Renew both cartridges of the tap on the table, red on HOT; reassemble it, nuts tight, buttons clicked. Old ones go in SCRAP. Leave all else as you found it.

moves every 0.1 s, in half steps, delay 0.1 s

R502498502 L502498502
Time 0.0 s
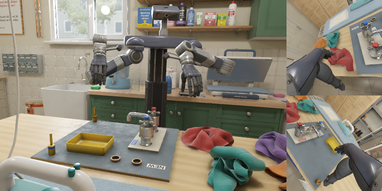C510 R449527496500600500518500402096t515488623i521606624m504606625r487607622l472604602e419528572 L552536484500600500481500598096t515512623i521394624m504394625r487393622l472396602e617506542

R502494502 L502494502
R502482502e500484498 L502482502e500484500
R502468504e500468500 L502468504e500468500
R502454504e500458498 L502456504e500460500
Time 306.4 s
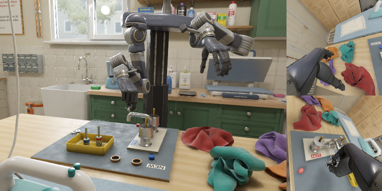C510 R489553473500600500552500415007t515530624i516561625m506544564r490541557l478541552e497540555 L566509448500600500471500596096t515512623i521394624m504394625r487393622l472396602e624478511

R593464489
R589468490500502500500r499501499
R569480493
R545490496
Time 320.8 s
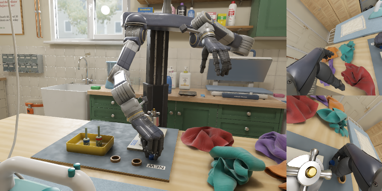C510 R508580410500600500585500447006t515531624i516561625m506543573r491540564l479540558e469520496 L566509448500600500471500596096t515512623i521394624m504394625r487393622l472396602e624478511

R499476504500506500500m500500497r500500497l501500498
R502448506500512500500m500500497l500500498
R500418513500522500500m500500497r499500497l500500498
R497398522500532500500
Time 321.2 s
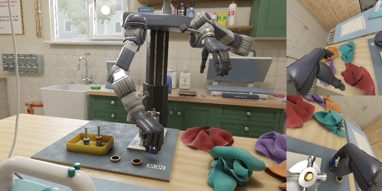C510 R508573410500600500581500441005t516531624i516560625m506544569r491540561l479539555e467521497 L565509447500600500471500596096t515512623i521394624m504394625r487393622l472396602e624478511

R491396538500536500500m500500497r500500497l500501498
R488406556501536502500
R486424574503536501500e488528548
R482444583502536499500m500500497r500501498l500501498e495532556
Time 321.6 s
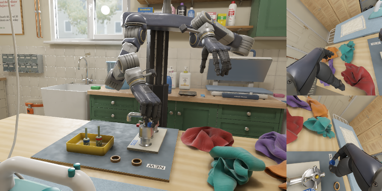C510 R506552420500600499562500422005t516531624i516560625m506544566r490540558l479540553e463525506 L565509448500600500471500596096t515512623i521394624m504394625r487393622l472396602e624478511

R485468572500528500500
R490486554500518500500
R495496529503508501500m500501499r499502499l500501500
R499498511503502501500
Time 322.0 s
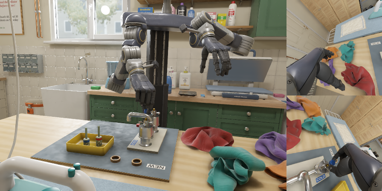C510 R503545433500600499547499412005t516531624i516560625m506544563r490541557l478541551e463532518 L565508448500600500471500596096t515512623i521394624m504394625r487393622l472396602e624478511

hold
hold
R501512502
R501524502
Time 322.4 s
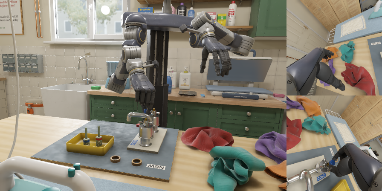C510 R503546433500600500546500411006t516532624i516560625m506545563r490542556l478542551e464532518 L565509447500600500471500596096t515512623i521394624m504394625r487393622l472396602e624478511

R501524504
R501518502
R501516502
R501512502
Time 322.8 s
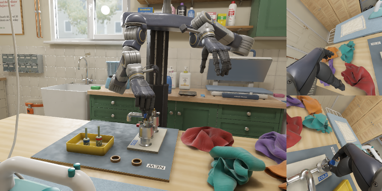C510 R503551433500600500547500411006t516532624i516560625m506545563r490542556l478542551e465534520 L565509448500600500471500596096t515512623i521394624m504394625r487393622l472396602e624478511

hold
hold
hold
R501502504
Rt500509498i501491498
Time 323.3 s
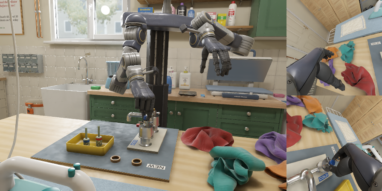C510 R503552433500600500547500411006t516532624i516560625m506545563r490542556l478542551e465534521 L565509448500600500471500596096t515512623i521394624m504394625r487393622l472396602e624478511

R501502502t500503499i500497499
R501502502t500499500i500501500
Rt500498500i500502500
R501496502t500497500i500503500
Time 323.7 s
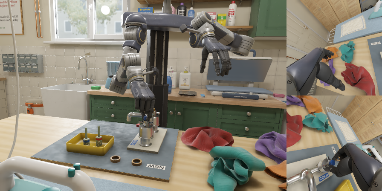C510 R503553433500600500547500411008t515530624i515562625m506545563r490542556l478542551e465534521 L566508448500600500471500596096t515512623i521394624m504394625r487393622l472396602e624478511

R501480502t500496500i500504500
R503464501t500498500m500500502r500499501l500499501
R507466489t500498500i500503500r500497503l500500503
R512480477t500501500i500501500m500498507r500499506l500499504
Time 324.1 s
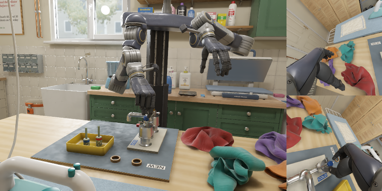C510 R503548433500600500547500411013t515527624i515566625m506545564r490542557l478542552e465533520 L565509448500600500471500596096t515512623i521394624m504394625r487393622l472396602e624478511

R510498478m500498508r500499505l501498506
R506514486m500500506
R505518494m500501504r500500502l500500502
R503516501m500500502r500500502l500500502
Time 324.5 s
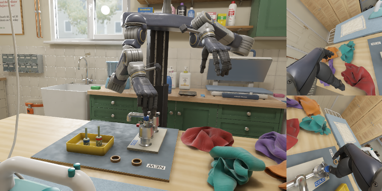C510 R505549428500600500547500411013t515527624i516567625m507543571r490540563l478540558e464531515 L566509447500600500471500596096t515512623i521394624m504394625r487393622l472396602e624478511

R501520504m500500502r500500502
R501526502t500500501r500500502
R500534500l501499500
R500538500r500500501
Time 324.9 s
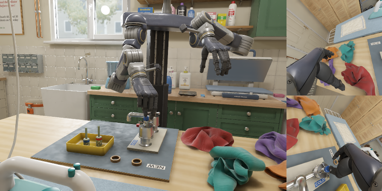C510 R505549428500600500546500411012t515528624i516567625m507543574r490540565l478540559e464531515 L566508448500600500471500596096t515512623i521394624m504394625r487393622l472396602e624478511

R501538502
hold
Rt501500501
hold
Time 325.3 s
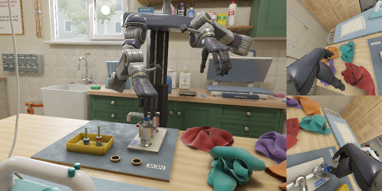C510 R505549428499600500546500411013t514527624i516567625m507543574r490540566l479539559e464531514 L566508448500600500471500596096t515512623i521394624m504394625r487393622l472396602e624478511

R501534502
R501514502e497504509
R499492509499496498500t501497501i499503500e491500505
R493478532497486497500t502496501
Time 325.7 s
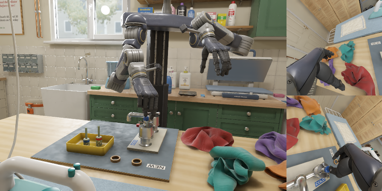C510 R505549428499600501547502412013t514527624i516567625m507543574r490540566l479539559e464530513 L566509448500600500471500596096t515512623i521394624m504394625r487393622l472396602e624478511

R491468564497476499500
R487474590498468501500t500499500
R485488604498464501500
R485500604500462500500
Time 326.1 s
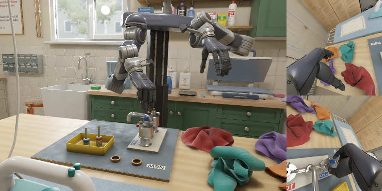C510 R502544442500600500563500422017t516524625i515569625m507543574r490540566l479539559e463533521 L565508448500600500471500596096t515512623i521394624m504394625r487393622l472396602e624478511

R484510602502462499500
R483518600502460499500
R485524599503460501500
R485530599503462501500
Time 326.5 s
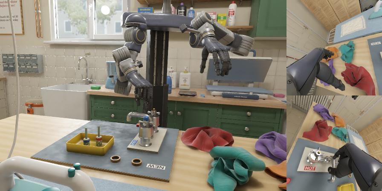C510 R499547464501600499582499443017t516524625i515569625m507543574r490540566l479539559e470539537 L565509447500600500471500596096t515512623i521394624m504394625r487393622l472396602e624478511

R485538597503462501500
R485548591501460502500
R486560582501460502500
R490574568503460501500
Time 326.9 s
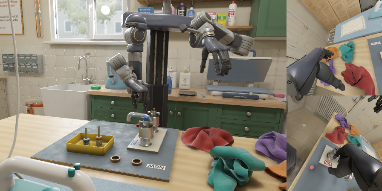C510 R496556484500600499595499469017t516524625i515569625m507543574r490540566l479539559e488541550 L566508448500600500471500596096t515512623i521394624m504394625r487393622l472396602e624478511

R492580553503462501500
R494570533502470499500
R497552516502480499500e511498501
R498528507501490502500
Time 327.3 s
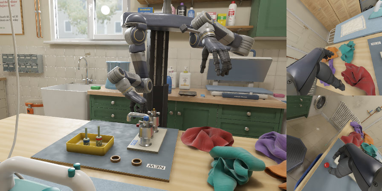C510 R495572493501600500600499493017t516524625i515569625m507543574r490540566l479539559e500539556 L566509448500600500471500596096t515512623i521394624m504394625r487393622l472396602e624478511

hold
hold
R501498502500500500500
R501502502
R500516500
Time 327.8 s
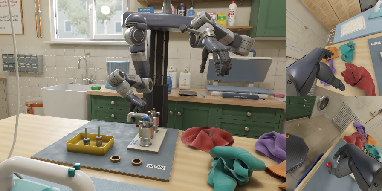C510 R495574493500600500600500496017t516524625i515569625m507543574r490540566l479539559e501539556 L566509448500600500471500596096t515512623i521394624m504394625r487393622l472396602e624478511

R500528500t499506499i500496500
R501526502t499507499i500495500
R501520502
R501512502t500504500i500495500
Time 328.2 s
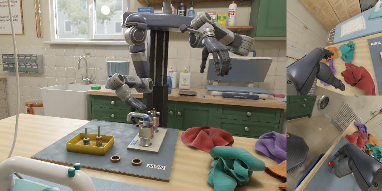C510 R495579493500600500600500496011t515528624i515567625m507543574r490540566l479539559e501539556 L566509448500600500471500596096t515512623i521394624m504394625r487393622l472396602e624478511

R499506503i500495500
Rt500503500
Rt501503499i501496499
Rt501507498i501491497m500500498r500501498l500501498
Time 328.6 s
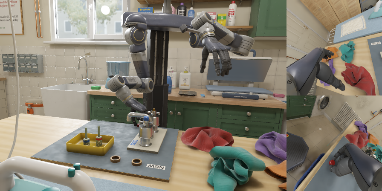C510 R495580493500600500600500496007t515531624i515564626m507543574r490540566l479539559e501539556 L566508448500600500471500596096t515512623i521394624m504394625r487393622l472396602e624478511

Rt501511496i502487495m500500497r500500497l501500497
R499498503i502487496m500500497r500500497l501500497
R498480501501506502500t501511497i502487496m500500497r500500497l501500498
R500460500500512500500m500500497r500500497l500500498
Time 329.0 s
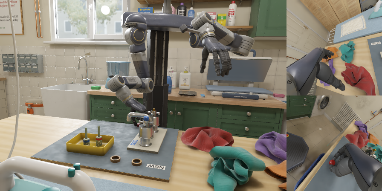C510 R495579493500600500600500495005t515532624i515562625m507544571r490540563l479539556e502539556 L566509448500600500471500596096t515512623i521394624m504394625r487393622l472396602e624478511

R502446499500524500500t501512497i502489497m500500497r500500497l500500498
R506440494500534500500m500500497r500501497l500500498
R511440488500538500500
R516444484500540500500m500500497r500501498l500501498e517496501
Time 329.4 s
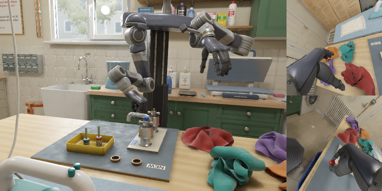C510 R496568491500600500597500475005t515532624i516562625m507544567r490540559l479539554e503538557 L566509448500600500471500596096t515512623i521394624m504394625r487393622l472396602e624478511

R519446479500540500500e513496500
R521448474500538500500m500500497r500501498e502498499
R524454469500538500500
R525458467499538498500m500501498l500501499
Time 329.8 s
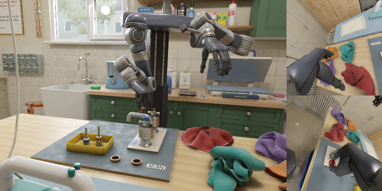C510 R500556486500600501585501448005t515533624i516562625m507544564r490541557l479540552e506537557 L566508448500600500471500596096t515512623i521394624m504394625r487393622l472396602e624478511

R529460466497538499500r499501499
R530464463498540501500
R533470460500540500500
R533476460500538500500
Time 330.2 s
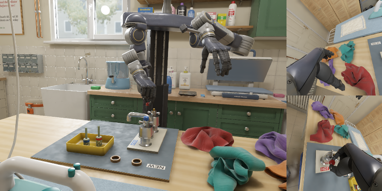C510 R506548477500600500566500425006t515533624i516562625m507545562r490542556l478541551e502538557 L566509448500600500471500596096t515512623i521394624m504394625r487393622l472396602e624478511

R530486463500534500500
R524496469499528498500
R514500483499516498500
R506500498499506498500
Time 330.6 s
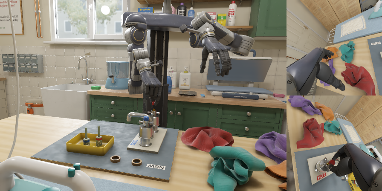C510 R512546470500600501548501412006t515533624i516562625m507545562r490542556l478541551e487541551 L566509447500600500471500596096t515512623i521394624m504394625r487393622l472396602e624478511

hold
hold
hold
hold
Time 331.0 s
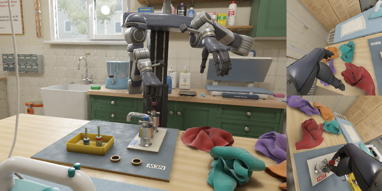C510 R513546470500600500547500412006t515533624i516562625m507545562r490542556l478541551e487541551 L566508448500600500471500596096t515512623i521394624m504394625r487393622l472396602e624478511

R497500503
R497500503
hold
R499500503
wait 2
R499512503e548496518
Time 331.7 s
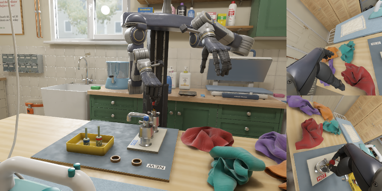C510 R512546469500600500547500412006t515533624i516562625m507545562r490542556l478541551e487541551 L566509448500600500471500596096t515512623i521394624m504394625r487393622l472396602e624478511

R497524505e577490530
R499524504
R501520504
R499516503
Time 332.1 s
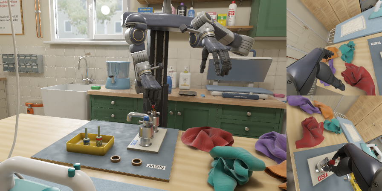C510 R512550470501600501547500412006t515533624i516562625m507545562r490542556l478541551e499539556 L566509448500600500471500596096t515512623i521394624m504394625r487393622l472396602e624478511

R497512503
R499506503
hold
R499500503
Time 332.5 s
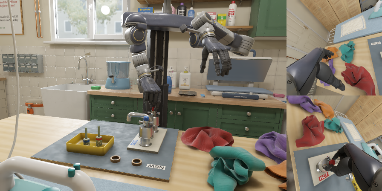C510 R512552470500600501547500412005t515533624i516561625m507545562r490542556l478541551e502538558 L566509448500600500471500596096t515512623i521394624m504394625r487393622l472396602e624478511

hold
hold
R499502503
R499504503t502509498i501491498
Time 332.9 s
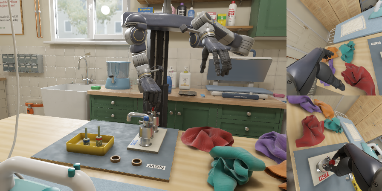C510 R512552470500600500547500412005t515533624i516562625m507545562r490542556l478541551e502538558 L566509448500600500471500596096t515512623i521394624m504394625r487393622l472396602e624478511

Rt500503499i500497499
R499504503t500499500i500501500
Rt500498500i500502500
R499498503t500497500i500503500
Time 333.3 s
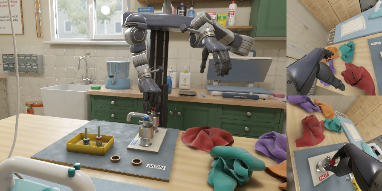C510 R512553470500600500547500412007t515531624i516563625m507545562r490542556l478541551e503538559 L566509448500600500471500596096t515512623i521394624m504394625r487393622l472396602e624478511

R501480502t500496500i500504500
R502464499498500501500t500496500m500500501r500500501l500500501
R505468488t500497500m500499506r500500503l500500503
R508482479t499500500i500499500m499500507r500499503l500499503e348510433
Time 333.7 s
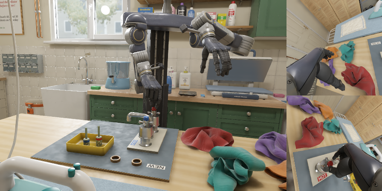C510 R512548469500600500547500412013t515527624i516567625m507545563r490542557l478541552e497539556 L566509448500600500471500596096t515512623i521394624m504394625r487393622l472396602e624478511

R508502481t500501500m499500506r500498507l501498505e382498447
R508514485i499499500l501499503e455496477
R506516492m500500502r500500504l500500503e505500503
R504514499m500500502r500500502l500500502
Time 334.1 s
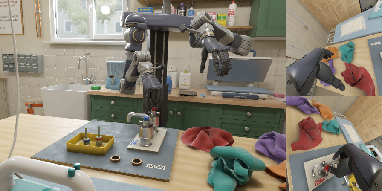C510 R514549465500600500547500412013t515527624i515566625m506544570r490540564l478540557e475540546 L565509447500600500471500596096t515512623i521394624m504394625r487393622l472396602e624478511

R503520501m500500502r500500502
R502526499m500500502
R501532496t502499501m500500502l501500501e563502526
R502538493t503497502m500500502e561500527
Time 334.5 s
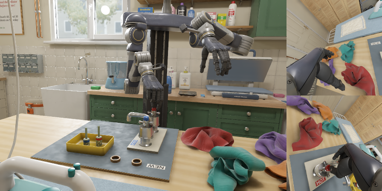C510 R514549466500600499546499411010t512530623i515566625m506544572r490540566l478539559e481540549 L566508448500600500471500596096t515512623i521394624m504394625r487393622l472396602e624478511

R501538491t504497503e557500526
R501538489t505495503e554500525
R502538487t506493504e549500522
Rt506490504e549498522
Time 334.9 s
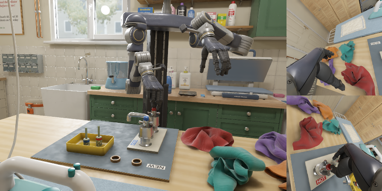C510 R514549467499600499547500411006t512533622i515566625m506544574r490540566l479539559e484541550 L566508449500600500471500596096t515512623i521394624m504394625r487393622l472396602e624478511

Rt507489505
R503536484t508488505
R503518484t508487505
R502498487t508483504i500502500e445496471
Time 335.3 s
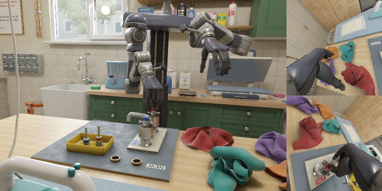C510 R514549466499600500546500411007t513533623i515566625m506544574r490540566l479539559e483541549 L566508449500600500471500596096t515512623i521394624m504394625r487393622l472396602e624478511

R487472492499496498500t508473502i500511500
R466448505499494496500t506465498i500519500
R443434518497492497500t498481497i500519500
R424436524497490499500t494496498i500512500
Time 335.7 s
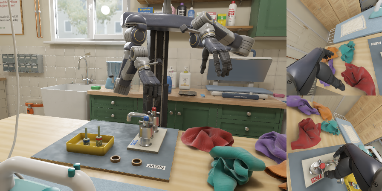C510 R509542465500600501550501413046t522502626i515581626m506544574r490540566l479539559e468539541 L566509447500600501471499596096t515512623i521394624m504394625r487393622l472396602e624478511

R416444520500488500500t494505500
R415450517500488500500e438474488
R416454514500488500500
R419458515501490502500
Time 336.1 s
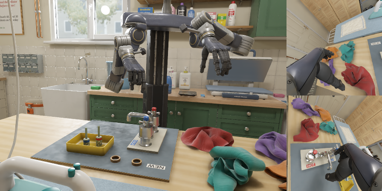C510 R490530469500600499557499418048t515504625i515589626m506544574r490540566l479539559e457535539 L566508448500600500471500596096t515512623i521394624m504394625r487393622l472396602e624478511

R437466514501492502500
R458476513500494500500
R478488509
hold
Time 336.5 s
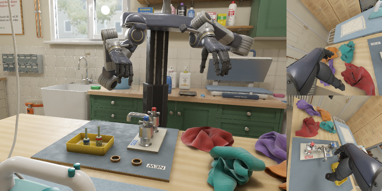C510 R477523471500600499561499421047t515504625i515589626m506544574r490540566l479539559e448531538 L565508448500600500471500596096t515512623i521394624m504394625r487393622l472396602e624478511

hold
hold
hold
hold
R503498503
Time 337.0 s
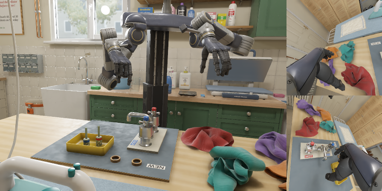C510 R477523471500600500561500421047t515504625i515589626m506544574r490540566l479539559e448530538 L565508447500600500471500596096t515512623i521394624m504394625r487393622l472396602e624478511

hold
hold
R503500501
hold
hold
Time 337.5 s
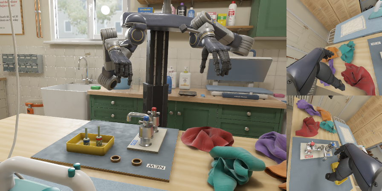C510 R478523471500600500561500421047t515504625i515589626m506544574r490540566l479539559e448530538 L565508448500600500471500596096t515512623i521394624m504394625r487393622l472396602e624478511

hold
hold
hold
hold
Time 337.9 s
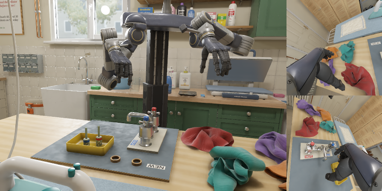C510 R478523471500600500561500421047t515504625i515589626m506544574r490540566l479539559e448530538 L565508448500600500471500596096t515512623i521394624m504394625r487393622l472396602e624478511

hold
hold
hold
hold
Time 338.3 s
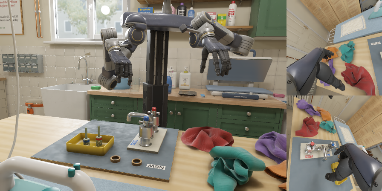C510 R478523471500600500561500421047t515504625i515589626m506544574r490540566l479539559e448530538 L565509448500600500471500596096t515512623i521394624m504394625r487393622l472396602e624478511

done
